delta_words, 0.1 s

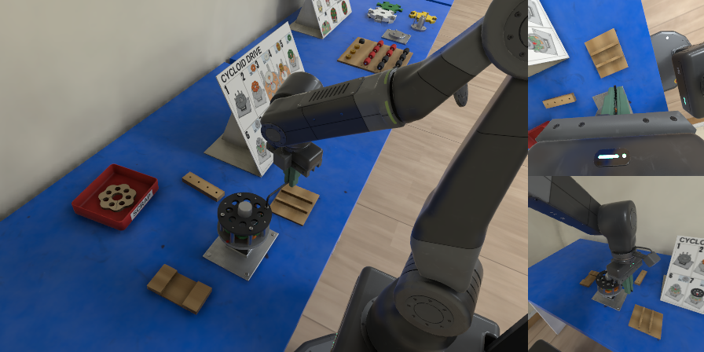R 112 576 595, 9 99 12, 72 2 -70, 3. Base. Camera 736, 6 69 72, 100 -9 0

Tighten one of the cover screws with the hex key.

R right 8 down 2 near 8 tipnear 1 cw 2 tipright 1 close 3 B500500500
